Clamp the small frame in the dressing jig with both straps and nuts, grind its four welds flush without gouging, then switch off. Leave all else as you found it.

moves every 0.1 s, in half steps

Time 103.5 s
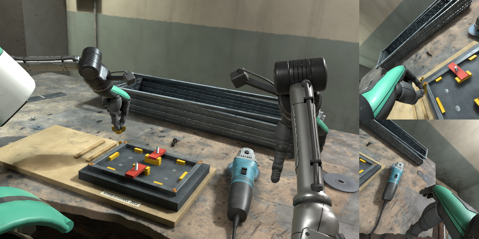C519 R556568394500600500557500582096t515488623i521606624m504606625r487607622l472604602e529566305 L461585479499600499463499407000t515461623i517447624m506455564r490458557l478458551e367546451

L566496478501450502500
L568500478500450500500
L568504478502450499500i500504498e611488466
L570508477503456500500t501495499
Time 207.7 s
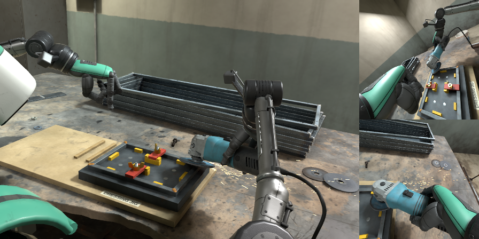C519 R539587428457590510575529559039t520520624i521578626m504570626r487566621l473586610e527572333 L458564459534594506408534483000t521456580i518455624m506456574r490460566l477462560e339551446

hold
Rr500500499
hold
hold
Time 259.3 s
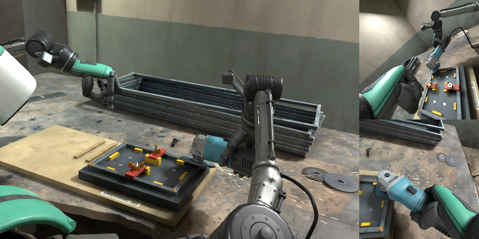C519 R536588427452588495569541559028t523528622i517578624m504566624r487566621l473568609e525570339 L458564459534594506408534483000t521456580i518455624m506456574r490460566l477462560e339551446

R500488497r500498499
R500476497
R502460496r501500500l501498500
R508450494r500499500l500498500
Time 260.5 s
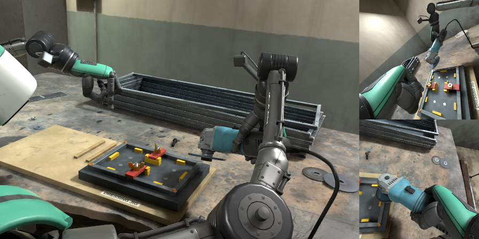C519 R541578424453588493569542558028t523528622i517579624m503565624r488565621l474568609e524564341 L458564459534594506408534483000t521456580i518455624m506456574r490460566l477462560e339551446

R499486498508498501500
R499486498510500502500
Rr500499499l500501500
hold
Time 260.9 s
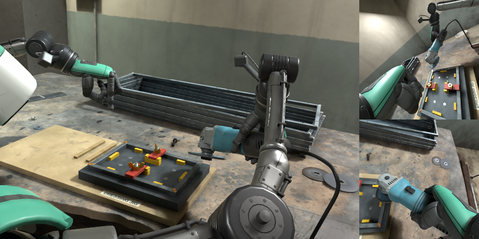C519 R541578424452588495569541559028t523528622i517579624m503565624r488566621l473567609e524564341 L458564459534594506408534483000t521456580i518455624m506456574r490460566l477462560e339551446

Rr500497499
Rr500497499l501499500
hold
R497484497m501492497r500501501
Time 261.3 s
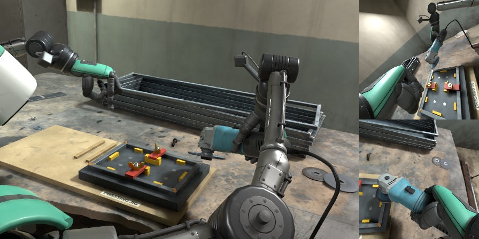C519 R541578424452588495569541559028t523528622i517579624m503565624r488563620l473568609e524564341 L458564459534594506408534483000t521456580i518455624m506456574r490460566l477462560e339551446

hold
hold
Rr500503501l499499500
hold
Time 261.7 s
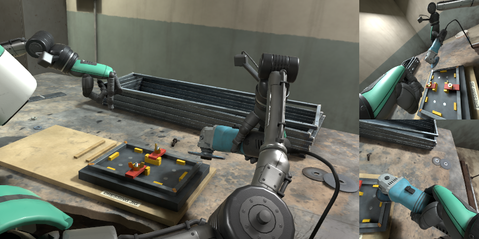C519 R541578424452588495569541559028t523528622i517579624m503565624r488565621l473567609e524564341 L458564459534594506408534483000t521456580i518455624m506456574r490460566l477462560e339551446

hold
Rl500502500
Ri503470493r500499499
hold
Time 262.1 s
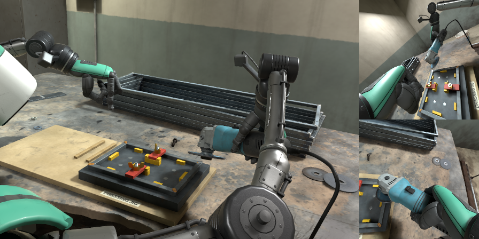C519 R541578424452588495569541559028t522528622i517579624m503565624r488567622l473568609e524564341 L458564459534594506408534483000t521456580i518455624m506456574r490460566l477462560e339551446

Rt497534484r500498499l500498500
Rr500497499
hold
Rr500499500l501501500
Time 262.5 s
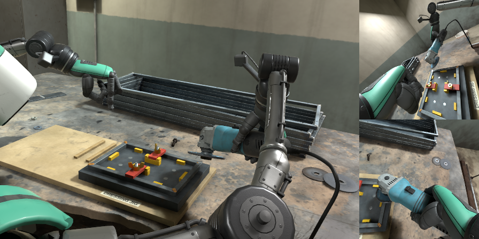C519 R541578424452588495569541559028t522528622i517579625m503565624r488563620l473567609e524564341 L458564459534594506408534483000t521456580i518455624m506456574r490460566l477462560e339551446

hold
Rr500502501
Rr500503501l500498500
hold
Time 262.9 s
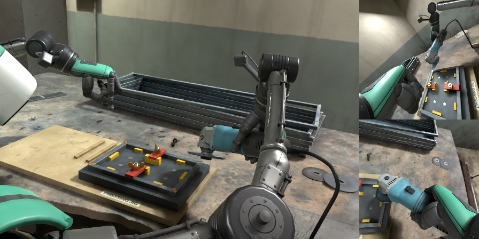C519 R541578424452588495569541559028t522528622i517579625m503565624r488565621l473568609e524564341 L458564459534594506408534483000t521456580i518455624m506456574r490460566l477462560e339551446

hold
Rt496535484r500498499l500501500
hold
hold
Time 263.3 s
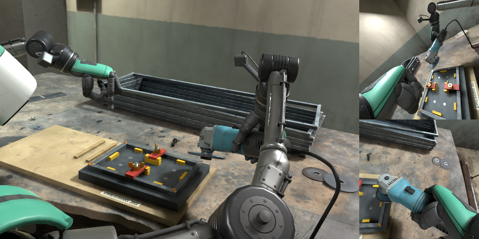C519 R541578424452588495569541559028t522528622i517579625m503565624r488565621l473568609e524564341 L458564459534594506408534483000t521456580i518455624m506456574r490460566l477462560e339551446

hold
Rl500498500
hold
hold
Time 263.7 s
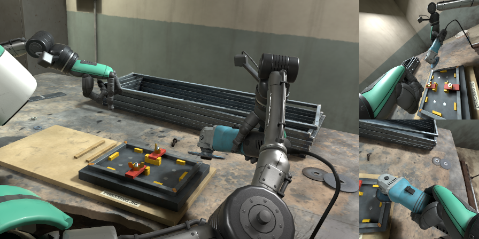C519 R541578424452588495569541559028t522528622i517579625m503565624r488564620l473567609e524564341 L458564459534594506408534483000t521456580i518455624m506456574r490460566l477462560e339551446

Rl500501500
hold
hold
hold
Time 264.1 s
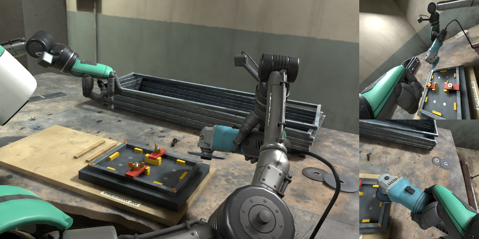C519 R541578424452588495569541559028t522528622i517579625m503565624r488564620l472568609e524564341 L458564459534594506408534483000t521456580i518455624m506456574r490460566l477462560e339551446

Rt497534485l501498500
hold
hold
Rl500501500
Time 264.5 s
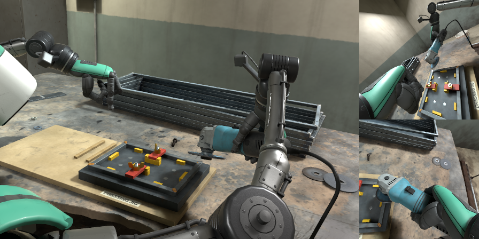C519 R541578424452588495569541559028t522528622i517579625m503565624r488564620l473567609e524564341 L458564459534594506408534483000t521456580i518455624m506456574r490460566l477462560e339551446

hold
hold
Rl500499500
hold
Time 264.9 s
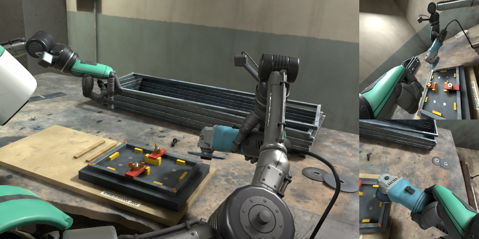C519 R541578424452588495569541559028t522528622i517579625m503565624r488564620l473568609e524564341 L458564459534594506408534483000t521456580i518455624m506456574r490460566l477462560e339551446

hold
hold
hold
hold
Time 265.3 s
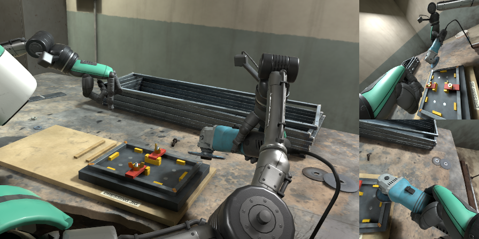C519 R541578424452588495569541559028t522528622i517579625m503565624r488564620l472567609e524564341 L458564459534594506408534483000t521456580i518455624m506456574r490460566l477462560e339551446

hold
hold
hold
hold
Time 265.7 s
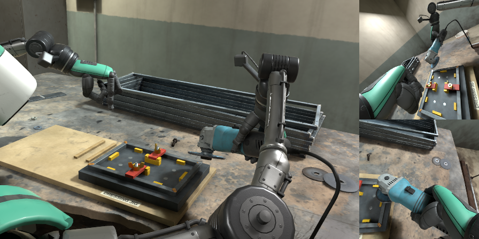C519 R541578424452588495569541559028t522528622i517579625m503565624r488564620l472567609e524564341 L458564459534594506408534483000t521456580i518455624m506456574r490460566l477462560e339551446

hold
hold
hold
hold
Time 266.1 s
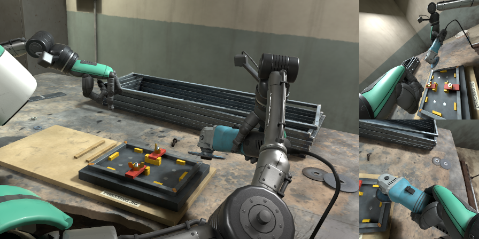C519 R541578424452588495569541559028t522528622i517579625m504565624r488564620l472567609e524564341 L458564459534594506408534483000t521456580i518455624m506456574r490460566l477462560e339551446

hold
hold
hold
hold
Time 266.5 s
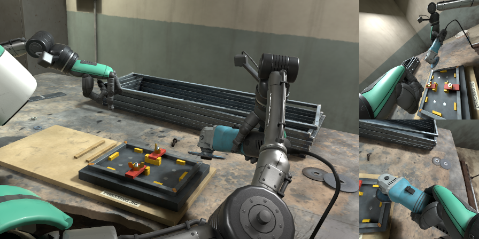C519 R541578424452588495569541559028t522528622i517579625m503565624r488564620l472567609e524564341 L458564459534594506408534483000t521456580i518455624m506456574r490460566l477462560e339551446

Rl501500500
hold
hold
hold
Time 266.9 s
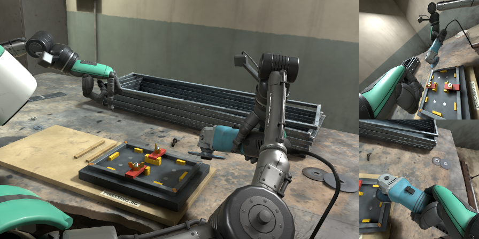C519 R541578424452588495569541559028t522528622i517579625m504565624r488564620l473568609e524564341 L458564459534594506408534483000t521456580i518455624m506456574r490460566l477462560e339551446

hold
Rm501493497l501498499
hold
hold
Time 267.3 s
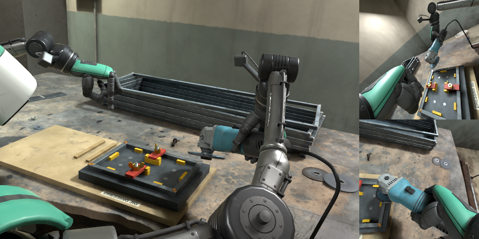C519 R541578424452588495569541559028t522528622i517579625m504565624r488564620l474566608e524564341 L458564459534594506408534483000t521456580i518455624m506456574r490460566l477462560e339551446

hold
hold
hold
Rl499500500
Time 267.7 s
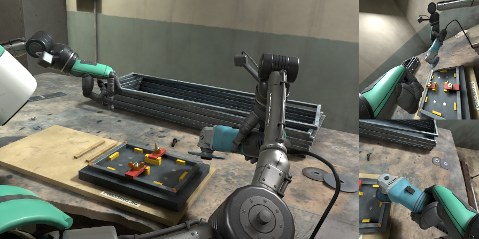C519 R541578424452588495569541559028t522528622i517579625m504565624r488564620l474566608e524564341 L458564459534594506408534483000t521456580i518455624m506456574r490460566l477462560e339551446

hold
hold
Rl500501501
hold
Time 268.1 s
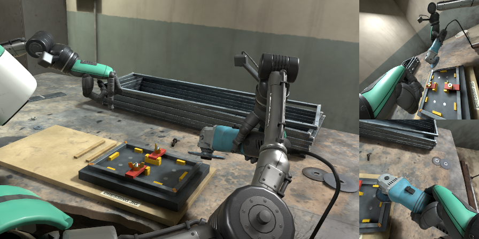C519 R541578424452588495569541559028t522528622i517579625m504565624r488564620l472567608e524564341 L458564459534594506408534483000t521456580i518455624m506456574r490460566l477462560e339551446

hold
hold
hold
hold
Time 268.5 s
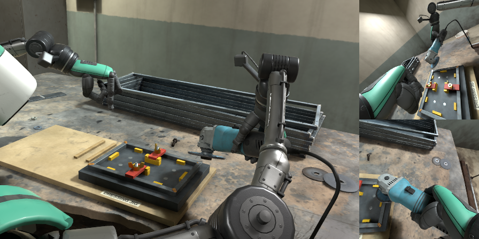C519 R541578424452588495569541559028t522528622i517579625m504565624r488564620l472568609e524564341 L458564459534594506408534483000t521456580i518455624m506456574r490460566l477462560e339551446

hold
hold
hold
hold
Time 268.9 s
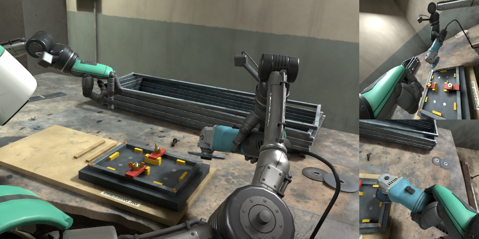C519 R541578424452588495569541559028t522528622i517579625m504565624r488564620l472568609e524564341 L458564459534594506408534483000t521456580i518455624m506456574r490460566l477462560e339551446

hold
R487502500512496505500
R479518503516496510500e510524475
R477524504516496513500e509528477
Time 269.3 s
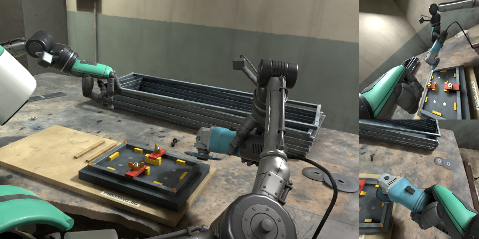C519 R539581425450587497567541562028t522528623i517579625m504565624r488564620l472568609e525567338 L458564459534594506408534483000t521456580i518455624m506456574r490460566l477462560e339551446

R483518504513496510500t499535483i503471493m501492496l500501500e506524482
R488510502512496505500e505518488
R494506500e504512489
R500498497e503504495
